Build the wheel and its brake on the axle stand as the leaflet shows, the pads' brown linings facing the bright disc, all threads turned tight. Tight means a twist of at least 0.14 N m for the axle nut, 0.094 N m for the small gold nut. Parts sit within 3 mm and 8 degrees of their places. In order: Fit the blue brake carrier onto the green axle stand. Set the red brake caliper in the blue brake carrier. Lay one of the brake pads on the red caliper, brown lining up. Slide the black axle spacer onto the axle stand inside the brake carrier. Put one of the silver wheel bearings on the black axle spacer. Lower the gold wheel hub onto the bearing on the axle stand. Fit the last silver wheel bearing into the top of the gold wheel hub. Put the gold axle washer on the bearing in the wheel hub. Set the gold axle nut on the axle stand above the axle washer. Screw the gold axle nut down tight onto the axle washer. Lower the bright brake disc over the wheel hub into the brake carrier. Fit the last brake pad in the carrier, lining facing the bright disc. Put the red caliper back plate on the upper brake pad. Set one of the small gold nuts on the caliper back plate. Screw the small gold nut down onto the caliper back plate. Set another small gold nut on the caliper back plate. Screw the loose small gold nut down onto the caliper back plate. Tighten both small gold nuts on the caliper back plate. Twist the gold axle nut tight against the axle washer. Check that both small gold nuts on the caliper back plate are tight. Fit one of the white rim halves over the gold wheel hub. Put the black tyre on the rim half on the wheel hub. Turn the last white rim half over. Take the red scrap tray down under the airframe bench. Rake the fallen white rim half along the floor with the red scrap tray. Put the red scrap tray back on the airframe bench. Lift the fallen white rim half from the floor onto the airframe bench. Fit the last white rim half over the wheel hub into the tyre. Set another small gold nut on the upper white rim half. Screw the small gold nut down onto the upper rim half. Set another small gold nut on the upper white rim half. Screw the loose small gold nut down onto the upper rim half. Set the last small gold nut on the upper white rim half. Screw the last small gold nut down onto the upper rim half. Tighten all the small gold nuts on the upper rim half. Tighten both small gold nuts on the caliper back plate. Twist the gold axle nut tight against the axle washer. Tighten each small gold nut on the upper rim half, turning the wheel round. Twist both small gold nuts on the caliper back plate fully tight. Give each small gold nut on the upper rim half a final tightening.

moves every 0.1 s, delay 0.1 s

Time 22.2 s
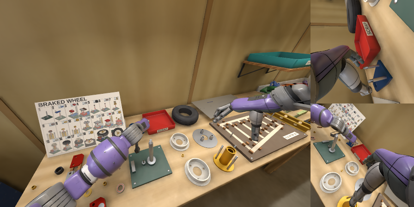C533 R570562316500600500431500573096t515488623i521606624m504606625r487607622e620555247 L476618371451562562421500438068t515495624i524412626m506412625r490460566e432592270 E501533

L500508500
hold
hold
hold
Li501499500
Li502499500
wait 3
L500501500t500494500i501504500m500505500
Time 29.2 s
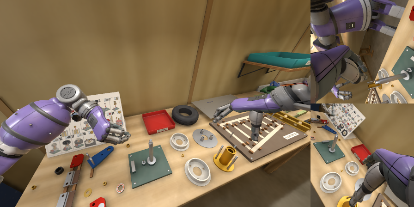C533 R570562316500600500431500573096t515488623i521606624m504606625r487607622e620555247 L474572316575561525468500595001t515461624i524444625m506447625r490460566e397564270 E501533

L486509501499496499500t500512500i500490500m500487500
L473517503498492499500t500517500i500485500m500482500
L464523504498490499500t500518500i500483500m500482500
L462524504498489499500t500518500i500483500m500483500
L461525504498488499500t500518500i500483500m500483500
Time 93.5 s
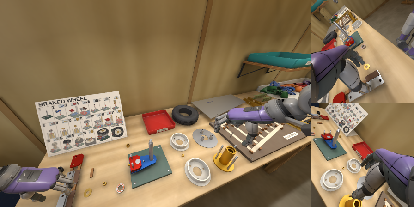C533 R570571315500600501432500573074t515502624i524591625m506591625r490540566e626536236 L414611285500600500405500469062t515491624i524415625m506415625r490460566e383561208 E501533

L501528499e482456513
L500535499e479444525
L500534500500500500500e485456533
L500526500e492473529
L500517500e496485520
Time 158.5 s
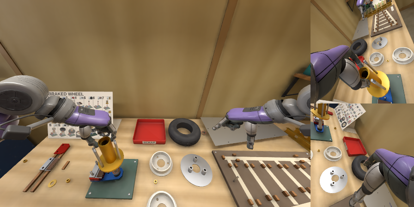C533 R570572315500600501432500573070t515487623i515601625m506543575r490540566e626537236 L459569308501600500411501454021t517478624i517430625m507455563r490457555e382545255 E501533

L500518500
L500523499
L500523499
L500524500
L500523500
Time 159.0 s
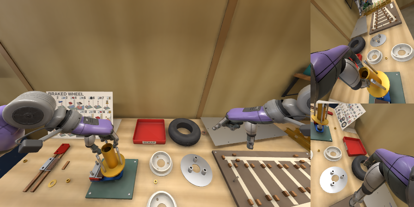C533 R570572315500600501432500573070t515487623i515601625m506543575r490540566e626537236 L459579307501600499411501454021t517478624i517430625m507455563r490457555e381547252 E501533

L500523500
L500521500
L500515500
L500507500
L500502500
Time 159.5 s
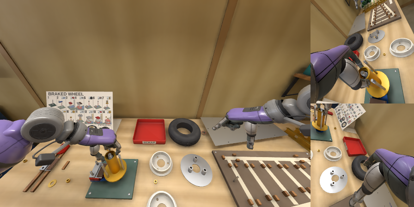C533 R570572315500600501432500573070t515487623i515601625m506543575r490540566e626537236 L459590308501600499411501454021t517478624i517430625m507455563r490457555e381550250 E501533

L500501499
L500501498
hold
L501501499
L502502500
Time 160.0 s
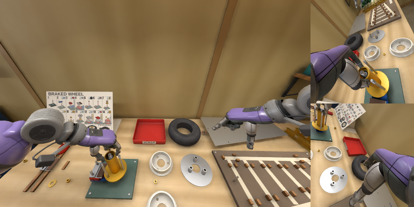C533 R570572315500600501432500573070t515487623i515601625m506543575r490540566e626537236 L459590307501600500411501453020t516478624i516430625m507455563r490457555e381550250 E501533

hold
L500502501
hold
L499502501t504472491
L499503500
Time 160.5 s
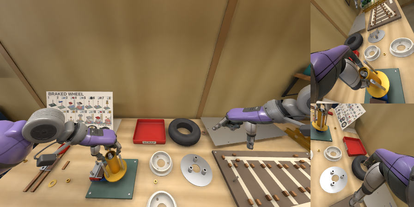C533 R570572315500600501432500573070t515487623i515601625m506543575r490540566e626537237 L459590308501600500411501454020t516478624i516430625m507455563r490457555e381550250 E501533

L499503499
L500503499
L501503499
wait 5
L500501499
L500499499
L500499500
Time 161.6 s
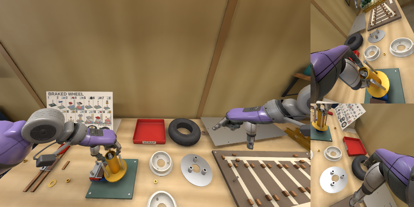C533 R570572315500600501432500573070t515487623i515601625m506543575r490540566e626537236 L459590308501600500411501454020t517478624i516430625m507455563r490457555e381550250 E501533

L500500501
L499501500
hold
L500500498
hold
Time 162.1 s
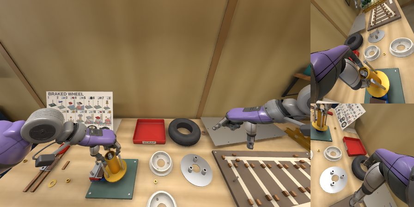C533 R570572315500600501432500573070t515487623i515601625m506543575r490540566e626537236 L459590307501600500411501454020t517478624i516430625m507455563r490457555e381550250 E501533

L502501499
L502501500
L502501501
L501501502
L500500502
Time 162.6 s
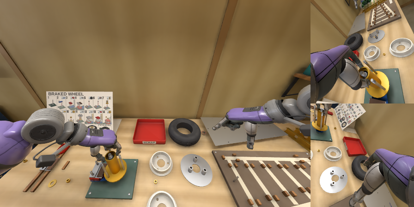C533 R570572315500600501432500573070t515487623i515601625m506543575r490540566e626537236 L459590307501600500411501453021t517478624i516430625m507455563r490457555e381550250 E501533

L499500501
L498501500
L498501499
L499500498
L501500497
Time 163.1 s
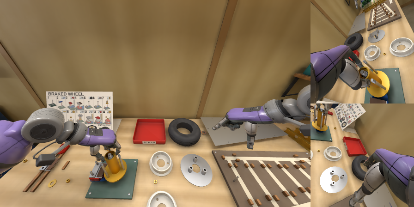C533 R570572315500600501432500573070t515487623i515601625m506543575r490540566e626537236 L458590308501600500411501454020t517478624i516430625m507455563r490457555e381550250 E501533

L502501498
L502501499
L502501500
L502501502
hold
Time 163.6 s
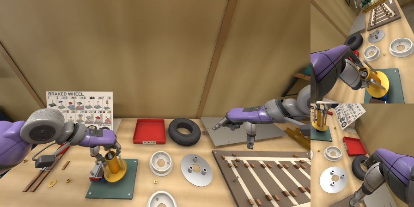C533 R570572315500600501432500573070t515487623i515601625m506543575r490540566e626537236 L459590307501600500411501453020t517478624i516430625m507455563r490457555e381550250 E501533

L500499501
hold
L500498500
L500500500
L500501499
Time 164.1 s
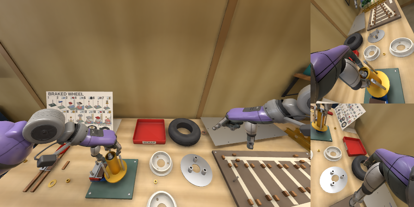C533 R570572315500600501432500573070t515487623i515601625m506543575r490540566e626537236 L459590307501600499411501454021t517478624i516430625m507455563r490457555e381550250 E501533

hold
hold
L500499500
hold
hold
hold
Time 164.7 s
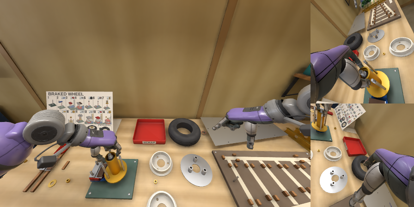C533 R570572315500600501432500573070t515487623i515601625m506543575r490540566e626537236 L459591307501600500411501454021t517478624i516430625m507455563r490457555e381550250 E501533

hold
L500502500
L500504500
L500503500
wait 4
L500501500t501476493i502523493
Lt500490498i500510498
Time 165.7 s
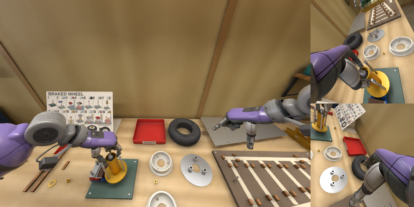C533 R570572315500600501432500573070t515487623i515601625m506543575r490540566e626537236 L459592307501600500411501454021t518478624i516430625m507455563r490457555e381551250 E501533

Lt500501500i501500500
Lt500501500i501499500
L500501500t501501500i501498500
Lt500501500i500498500
Lt500504500i500496500m500500501r500500501
Lt498508500i499493500m500501505r500502505
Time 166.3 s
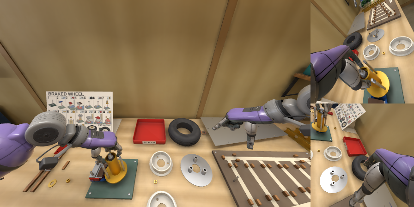C533 R570572315500600501432500573070t515487623i515601625m506543575r490540566e626537236 L459593307501600500411501454025t518481624i517427625m507455563r490457555e381551250 E501533

Lt498505500i499495500m500502507r500501505
Lm500501507r500501505
Lt499499500m500500506r500501505
Lr500501505
Lm500500503
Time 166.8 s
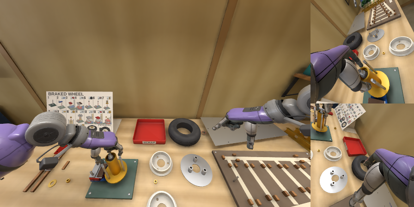C533 R570572315500600501432500573070t515487623i515601625m506543575r490540566e626537236 L459593307501600500411501454033t516486624i516421625m507457571r490459562e381551250 E501533

hold
hold
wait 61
R502508513501505498500t500509501i500496500 L500490500
R504516527502511496500t500515501i500491500 L499478500
R505523538503515494500t500515501i500491500 L491468505500497500500
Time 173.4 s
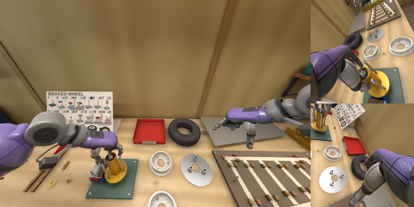C533 R571573317501600501434500575067t515490623i515599626m506543575r490540566e626538238 L459591307501600500411501454032t515486624i516421625m507457574r490460566e381551250 E501533

R506525543504517493500t500513500i500494499 L481464510500493500500
R506527545504518492500t500513500i500492499 L467468516500488501500
R506527545504518492500t500513500i500490500 L458476520500484501500
R506527545504518492500t500505500i500489500 L459483520500484500500
R507528546505518492500t500503500i500495500 L465486517500487500500
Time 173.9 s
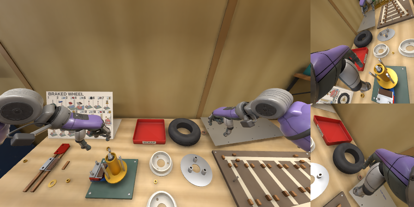C533 R574586338514599504458502591036t515513624i516584625m506543575r490540566e619551253 L447576313500600500420500440032t515486624i516421625m507457574r490460566e378542247 E501533

R507527545505517492500t500502500i500495500 L480493509500493500500
R507527545504517492500 L493497503
R506528546504518492500t500501500
R506529544505517492500t500508499i500491499m500500498r500500499
R504532532504512494500t500501500i500497500m500500499r501500500e472511522
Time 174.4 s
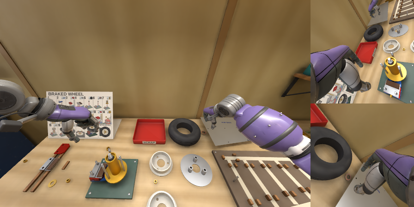C533 R579600362528596503489500599028t515517624i516576626m506543575r490540566e604562270 L437572318501600500428500431032t515486624i516421625m507457574r490460566e377538243 E501533

R503531518502507496500i500501500
R502519507502503498500t500498500
R501508502501501499500t500499500i499502500r499500500
Rm500500501r499500500
hold
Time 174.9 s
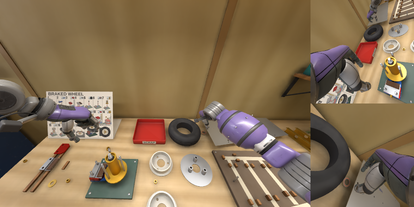C533 R580611371534594502501497600025t515519624i515575626m506543574r490540566e595566277 L437572318500600500427500431032t515486624i516421625m507457574r490460566e377538243 E501533

R500502500
R500512500
R500523501
R501529501
R502529501
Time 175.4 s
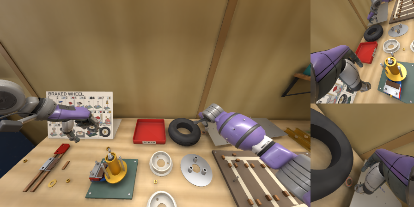C533 R580616371534594502501497600026t515518624i515575626m506543574r490540566e594567276 L437572318500600500427500431032t515486624i516421625m507457574r490460566e377538243 E501533

R505526500
R507523500501500500500
R506517500
R504512500
R502506500
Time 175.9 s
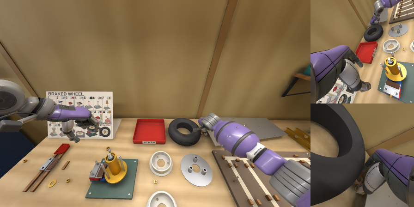C533 R583629371534594503501496600026t515518624i515575626m506543574r490540566e591572275 L437572318500600500427500431032t515486624i516421625m507457574r490460566e377538243 E501533

hold
hold
hold
Rt500505500i500494500
hold
Ri500494500
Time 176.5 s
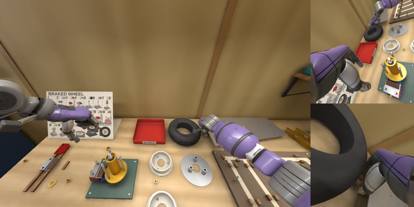C533 R583630371534594503501496600023t514519624i515572626m506543574r490540566e591572275 L437572318500600500427500431032t515486624i516421625m507457574r490460566e377538243 E501533

Rt501504500i500494500
Rt501504500i500494500
Rt501504500i500494500
Rt501505500i500494500
Rt501503500i500496499
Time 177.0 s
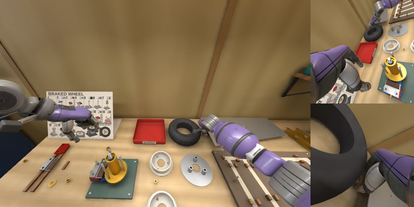C533 R583630371534594503501496600017t514522624i515565626m506543574r490540566e591572275 L437572318501600500427500431032t515486624i516421625m507457574r490460566e377538243 E501533

Rt502507499i501493498m500500498r500500499
Rt502512497i502490496m500500497r500500497
Rm500500497
Ri501490498m500500497r500500497
Rt502512498m500500497r500500497
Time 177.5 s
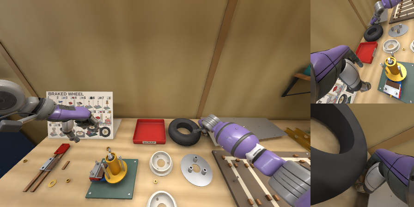C533 R583630371534594503501496600016t514522624i516563625m506543571r490540563e591572275 L437572318501600500427500431032t515486624i516421625m507457574r490460566e377538243 E501533

Ri501490497m500500497
Rm500500497r500501497
hold
Rm500500497r500501497
hold
Rm500500497r500501498
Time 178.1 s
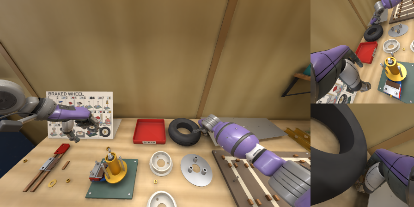C533 R583630371534594503501496600016t513522624i515563625m506544566r490542558e591572275 L437572318500600500427500431032t515486624i516421625m507457574r490460566e377538243 E501533

hold
hold
R499497500t503512498m500501499r500501499
R498493500
R496488500t502510498i501492498m500501499
R495484500t501507499i501494499m500501500r500500501
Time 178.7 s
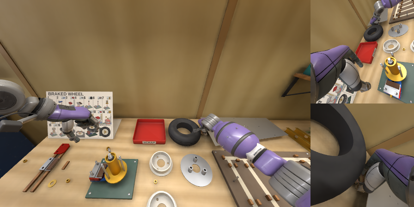C533 R583628371534594503501496600016t515523624i515563625m506544563r490543556e591572275 L437572318500600500427500431032t515486624i516421625m507457574r490460566e377538243 E501533

R494482500t500506499i500495499m500500502r500499502
R495481501m500499503r500499503e505492503
R497480500m500499503 Le500498500
R499478500m500500503r500499502
R500476500
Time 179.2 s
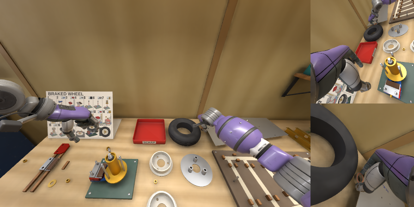C533 R580619371534594503501496600016t514523624i515564626m506544566r490542559e593569276 L437572318500600500427500431032t515486624i516421625m507457574r490460566e377538243 E501533

R500480500
R500486500
R500495500
hold
hold
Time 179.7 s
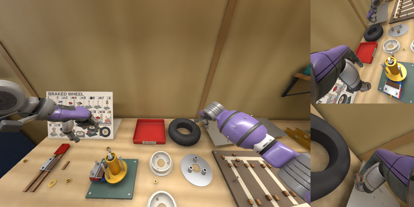C533 R580611371534594503501496600016t514523624i515564626m506544567r490541560e595566277 L437572318500600500427500431032t515486624i516421625m507457574r490460566e377538243 E501533

R493487496500498500500
R485475492500496500500
R470474484500493500500t500507499i501493498 L500500500
R457483477499490500500t500506499i501494498
R450488473499488500500t500507499i501493498
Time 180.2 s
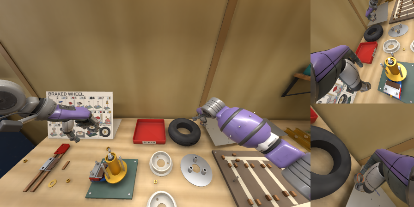C533 R571603367534594506494496600016t514523624i515564626m506544567r490541560e596565276 L437572318500600500427500431032t515486624i516421625m507457574r490460566e377538243 E501533

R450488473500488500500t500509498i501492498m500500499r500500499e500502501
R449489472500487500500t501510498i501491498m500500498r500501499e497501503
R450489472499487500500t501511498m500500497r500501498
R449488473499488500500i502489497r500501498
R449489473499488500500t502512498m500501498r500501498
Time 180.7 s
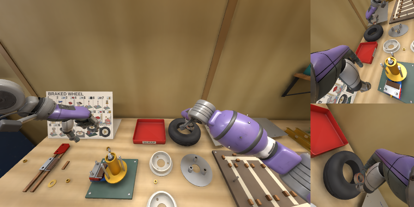C533 R545597353532594513472496596016t513523624i515564626m506544565r490542558e595566276 L437572318500600500427500431032t515486624i516421625m507457574r490460566e377538243 E501533

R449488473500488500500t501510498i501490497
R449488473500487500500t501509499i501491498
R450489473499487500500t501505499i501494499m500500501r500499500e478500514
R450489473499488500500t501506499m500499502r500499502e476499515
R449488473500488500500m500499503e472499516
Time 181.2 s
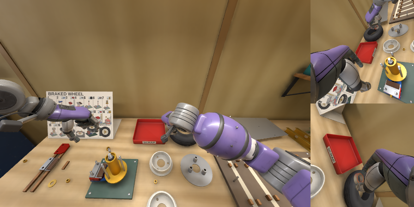C533 R519591339529594520451497587017t513523624i515564626m506545564r490543557e586568282 L437572318500600500427500431032t515486624i516421625m507457574r490460566e377538243 E501533

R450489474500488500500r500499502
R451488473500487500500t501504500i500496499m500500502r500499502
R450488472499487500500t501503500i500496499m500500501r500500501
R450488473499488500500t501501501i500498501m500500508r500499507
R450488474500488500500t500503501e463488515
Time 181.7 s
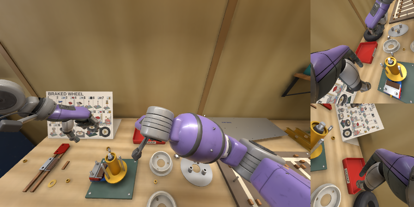C533 R492584325524594526433497574005t515530624i516556624m507544567r490541560e569568290 L437572318500600500427500431032t515486624i516421625m507457574r490460566e377538243 E501533

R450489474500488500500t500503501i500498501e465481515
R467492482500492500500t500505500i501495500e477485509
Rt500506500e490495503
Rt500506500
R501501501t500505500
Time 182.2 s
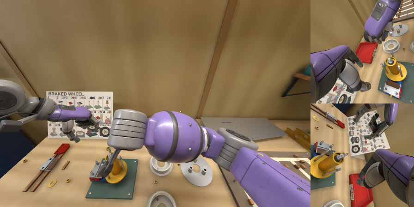C533 R476581316521593529423497564000t515536625i517552626m506544574r490540566e555562295 L438572318500600500427500431032t515486624i516421625m507457574r490460566e377538243 E501533

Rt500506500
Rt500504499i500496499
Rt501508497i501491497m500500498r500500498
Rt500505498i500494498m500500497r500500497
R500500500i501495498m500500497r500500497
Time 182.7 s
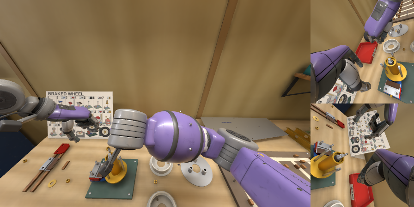C533 R476581316521593529423497564000t515540625i517551625m506544573r490540565e555562295 L437572318500600500427500431032t515486624i516421625m507457574r490460566e377538243 E501533

R503500500t501504499i501496499m500500498r500500498 L503498499
R517498500499500501500t500494500i499506501r501500500e518496500 L513490494498501499500t500494500i500505500m500500499
R533497500497501502500t500479501i498523502m500499502r500500502e537490499 L526482489497502498500t500498500i500502500m499500500
R545495500496502503500t500472500i498529500m500499503r500500503e549491494 L537475485496503497500t500494499i500506499m500500499
R551494500495502504500t500477500i499526499m500500503e554496486 L542472483495503497500t500501500i500499500m500500501
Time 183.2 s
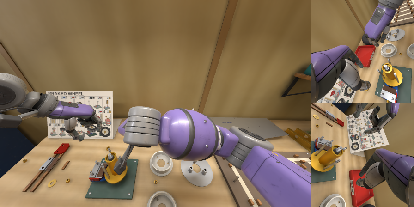C533 R484580316519595527424497565012t515527625i515565627m506543572r490540564e562560295 L445567314502600497426500432027t515483624i516424625m506457574r490460566e378540246 E501533

R555495500495502504500t500487499i500514498e557499479 L545471483495504496500i499498500
R554495500495502503500r500500501 L546474485495504496500
R554495499495501503500 L549477488494504496500
R554495500495501504500e550499465 L551480491493504496500
R556495500495502504500 L554485495493504495500
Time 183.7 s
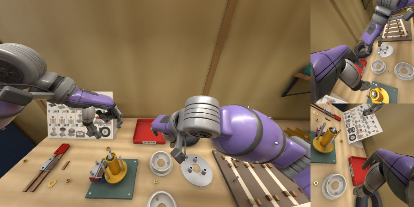C533 R512577316513597518426497567040t515509624i515584625m506544574r490540566e591559284 L469553306509599487422499438028t515483624i515423625m506457575r490460566e388545267 E501533

R555495500495502503500 L555490499493504495500
R555494500495502503500 L555495503494505495500
R555495500495502504500 L555501505494505495500
R556495500495502504500 L553508508494504495500
R555495500495502503500 L549515510494504496500
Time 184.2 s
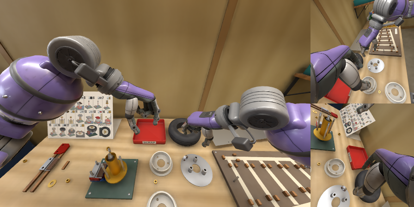C533 R541574315506599509428498570040t515509624i515584625m506544574r490540566e614553261 L498550306515596474417498445029t515483624i515423625m506457575r490460566e409546289 E501533

R553495500495502503500 L543522512495503496500
R553495500495502504500 L538529514496503496500
R545496500496502503500 L532533515497502496500
R536496500497501502500 L527536515497502497500
R520498500 L523539515497502497500
